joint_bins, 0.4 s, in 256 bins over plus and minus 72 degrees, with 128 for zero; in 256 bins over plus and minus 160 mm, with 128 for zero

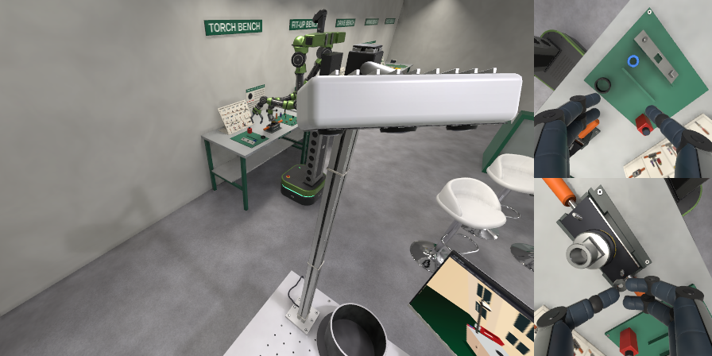R joints -54 22 56 -41 -78 -86, 442 150 904, 0 0 -100, -86 52 0, 5, tips 0 -13 130, 12 11 131, -12 6 129. L joints 26 -12 109 -11 -59 -163, 411 403 975, 0 0 -100, 76 65 0, 62, tips 0 40 146, 12 -39 147, -12 -39 147. Torso joints 824. Base. Camera -1057 2017 1866, 51 -62 -59, -77 -64 1

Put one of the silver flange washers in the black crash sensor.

128 131 115 126 135 135 0 128 128 128 128 128 128 128 128 128 128 128 128 128 128 128 125 128 128 128 128 128 128 128 128 128 128 128 128 128
